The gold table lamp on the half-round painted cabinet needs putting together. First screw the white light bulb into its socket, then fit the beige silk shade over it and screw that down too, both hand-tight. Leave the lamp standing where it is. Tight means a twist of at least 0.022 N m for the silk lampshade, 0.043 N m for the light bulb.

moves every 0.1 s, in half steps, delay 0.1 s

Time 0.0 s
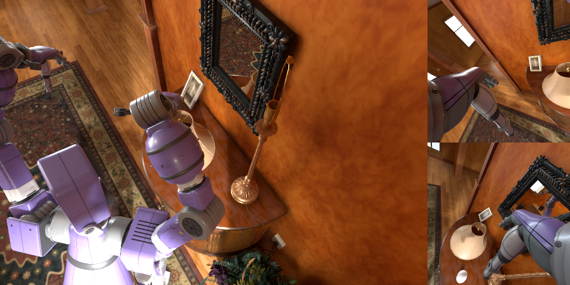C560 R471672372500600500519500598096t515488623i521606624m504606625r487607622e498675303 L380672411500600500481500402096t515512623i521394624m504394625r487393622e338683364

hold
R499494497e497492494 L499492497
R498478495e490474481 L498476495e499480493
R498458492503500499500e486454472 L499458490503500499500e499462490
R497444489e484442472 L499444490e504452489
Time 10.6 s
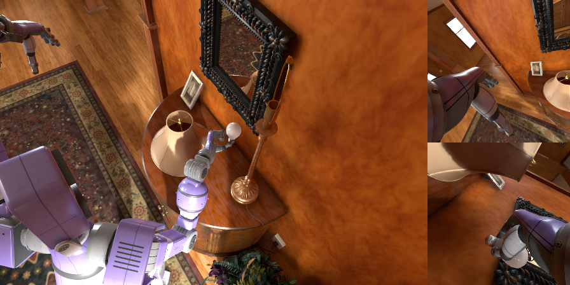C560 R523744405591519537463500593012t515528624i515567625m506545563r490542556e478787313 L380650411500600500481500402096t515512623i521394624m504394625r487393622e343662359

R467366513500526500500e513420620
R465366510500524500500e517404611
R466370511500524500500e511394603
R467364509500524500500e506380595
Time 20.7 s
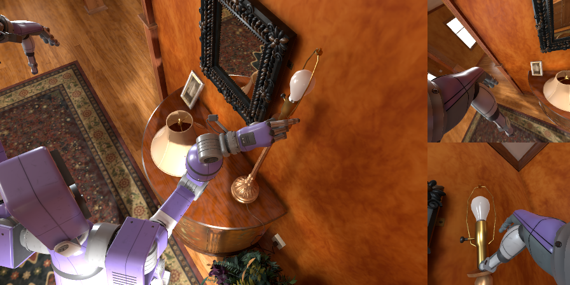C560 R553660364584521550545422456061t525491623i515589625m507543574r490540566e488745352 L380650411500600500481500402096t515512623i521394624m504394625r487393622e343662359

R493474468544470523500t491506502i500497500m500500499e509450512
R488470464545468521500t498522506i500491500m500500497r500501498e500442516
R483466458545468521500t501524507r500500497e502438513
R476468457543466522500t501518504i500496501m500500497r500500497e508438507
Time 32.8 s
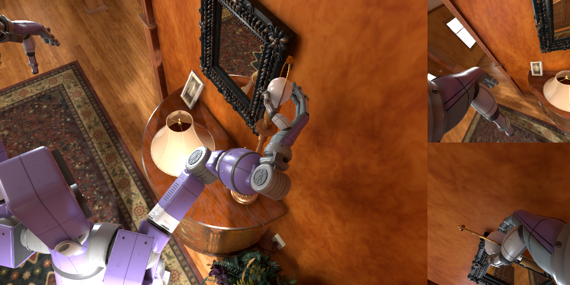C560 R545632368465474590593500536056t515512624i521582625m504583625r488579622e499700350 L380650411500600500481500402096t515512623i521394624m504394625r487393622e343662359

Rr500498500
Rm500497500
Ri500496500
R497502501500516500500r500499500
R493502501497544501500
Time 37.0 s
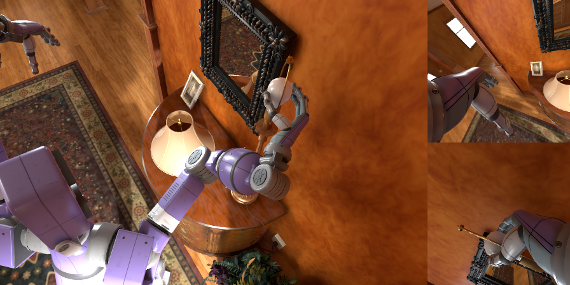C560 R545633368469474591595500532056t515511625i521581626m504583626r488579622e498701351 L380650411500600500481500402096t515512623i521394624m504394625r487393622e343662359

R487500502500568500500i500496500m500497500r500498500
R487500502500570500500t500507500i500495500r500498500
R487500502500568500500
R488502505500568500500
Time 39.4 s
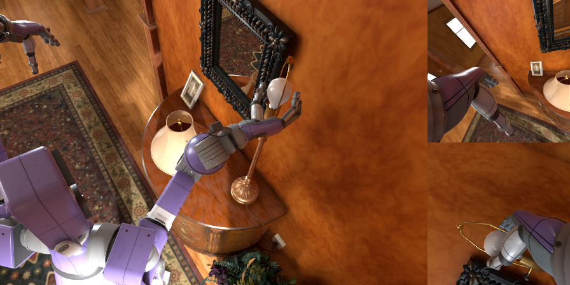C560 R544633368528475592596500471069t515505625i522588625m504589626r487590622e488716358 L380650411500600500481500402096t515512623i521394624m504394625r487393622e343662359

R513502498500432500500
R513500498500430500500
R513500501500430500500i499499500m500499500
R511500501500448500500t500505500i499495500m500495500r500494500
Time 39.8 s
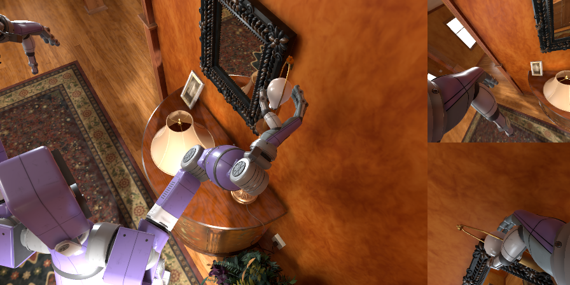C560 R544633368480474594598500521069t515505625i521588625m504589626r487590622e494705354 L380650411500600500481500402096t515512623i521394624m504394625r487393622e343662359

R503500502t500510500r500490500
Ri500495500m500495500r500495500
R496498502500500500500t500503500i500495500m500495500r500496500
Rt500499500i500499500m500499500r500496500
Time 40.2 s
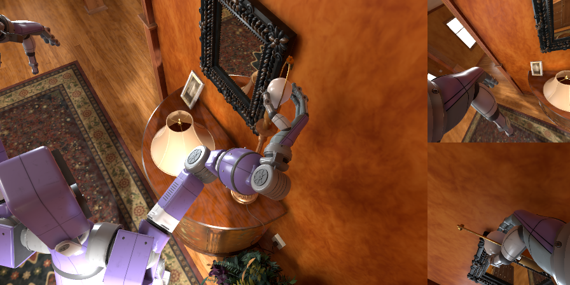C560 R544633368464474590593500537056t515512625i521583625m504584626r487582622e498699350 L380650411500600500481500402096t515512623i521394624m504394625r487393622e343662359

R503500499t500503500i500497500
Rt501506499m500500499r500498500
Ri500496500m500498499r500498500
R497500501500518500500i500496500
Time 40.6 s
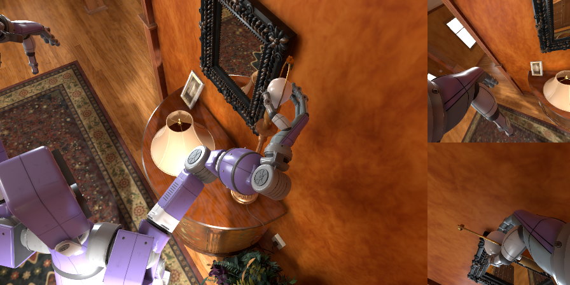C560 R544633368464474590593500537055t515512624i521582625m504583625r488578622e498699350 L380650411500600500481500402096t515512623i521394624m504394625r487393622e343662359

R494502499499544502500t500506500i500494500m500497500r500498500
R488502500499564502500i500495500
R486500501500568500500
R487500502500568500500t500508500m500499500
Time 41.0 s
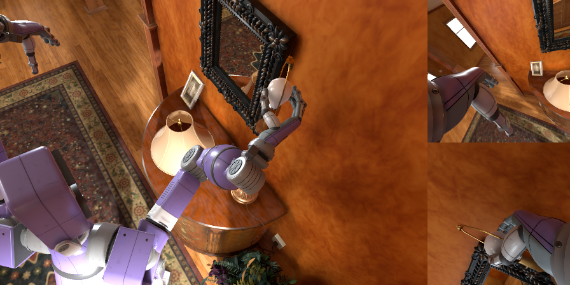C560 R544633368496474597600501505055t515511624i521581626m504581625r488577622e494706354 L380650411500600500481500402096t515512623i521394624m504394625r487393622e343662359

R488500505500568500500
R488500505500568500500
R487502506500570500500e482544508
R491502508500570500500e495538502
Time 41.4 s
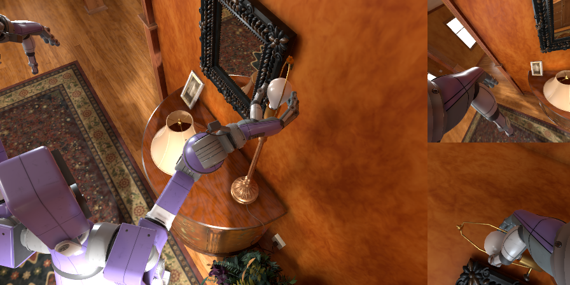C560 R543633368542475587590500457054t515511625i521581626m504581625r487577622e488716358 L380650411500600500481500402096t515512623i521394624m504394625r487393622e343662359

R492500509501568498500t500507500r500499500e498524499
R493500508501550498500t500503500i500498500m500499500
R497500505500526500500t500500499i500501500m500501500r500501500
Rt500499500
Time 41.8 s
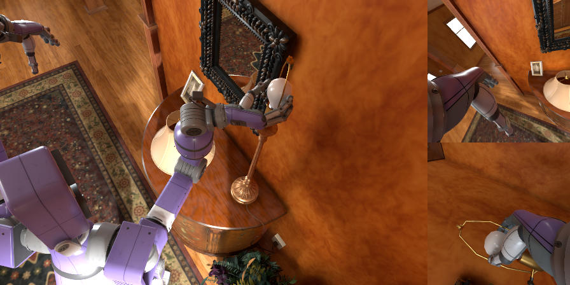C560 R543633369574474563565500424055t515511625i521582626m504582625r487577622e487722358 L380650411500600500481500402096t515512623i521394624m504394625r487393622e343662359

R500500500t500498500i500502500m500502500r500502500
Rt500498500i500502500m500502500r500503500
Rt500497500i500503500m500504500r500504500
Rt500495500i500505500m500505500r500510500
Rr500509500
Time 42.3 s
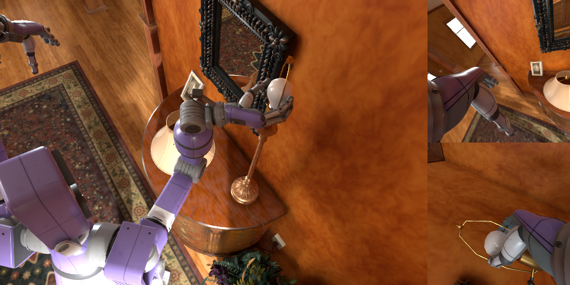C560 R543633369574474562564500423061t515509624i521584626m504585625r487580622e486721359 L380650411500600500481500402096t515512623i521394624m504394625r487393622e343662359

hold
hold
R504500498500482500500
R507500495500456500500
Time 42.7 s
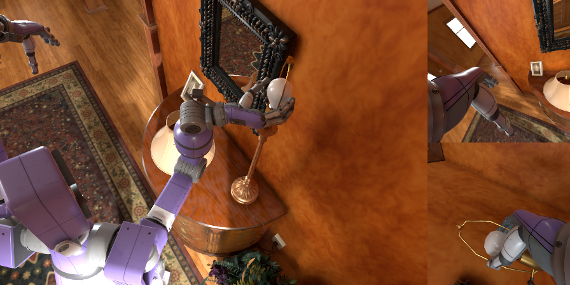C560 R543633369574474562564500423068t515505625i521588626m504588625r487589622e486721359 L380650411500600500481500402096t515512623i521394624m504394625r487393622e343662359

R510500490500438500500
R510500490500432500500e518474492
R511500493500430500500
R513500498498430499500
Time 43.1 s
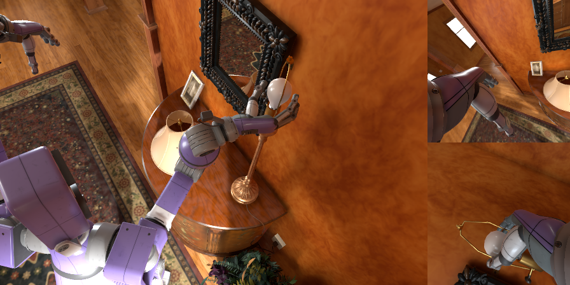C560 R543633368545474585589501453068t515505625i521588626m504588625r487589622e488718358 L380650411500600500481500402096t515512623i521394624m504394625r487393622e343662359

R513500498498432499500
R513500498500432500500
R513500498500430500500
R513500501500432500500i500501500m500499500
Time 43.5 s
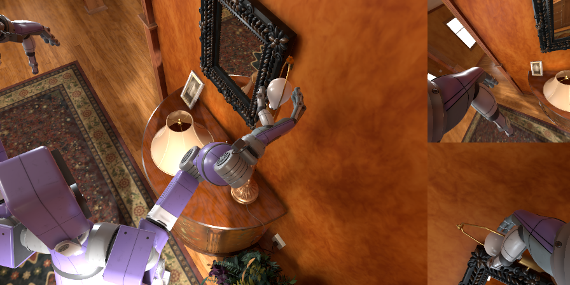C560 R544633368498474597600500502069t515505625i521588626m504588625r487589622e493708355 L380650411500600500481500402096t515512623i521394624m504394625r487393622e343662359

R511500501500448500500t500506500i500495500m500495500r500496500
Rt500510500i500491500
Rt500504500m500495500r500496500
Rt500499500i500496500m500495500r500495500
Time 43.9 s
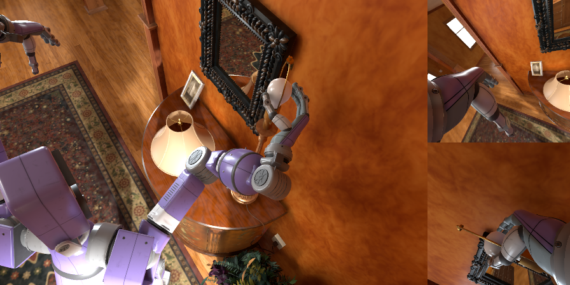C560 R545633368465474590593500537063t515507625i521586626m504586625r487587622e498700350 L380650411500600500481500402096t515512623i521394624m504394625r487393622e343662359

Rt500502500i500500499m501500500r500493500
Rt501506500i500498500m501500500
Ri500498500
Rt500507500i500496500m500498500r500498500
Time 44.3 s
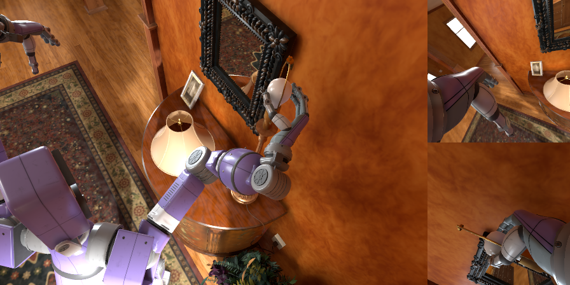C560 R545633368465474590593500537057t515510625i521582625m504582625r487580622e498700350 L380650411500600500481500402096t515512623i521394624m504394625r487393622e343662359

R500500500500498500500r500498500
Ri500495500
R500500500500500500500
R497500501499518502500
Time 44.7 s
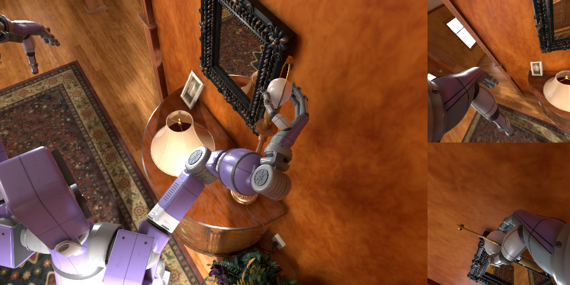C560 R545633368464474590593500537055t515512625i521581626m504582625r487577622e499700350 L380650411500600500481500402096t515512623i521394624m504394625r487393622e343662359

R493500501499544502500
R487500499500562500500
R487500499500568500500
R487500502500570500500
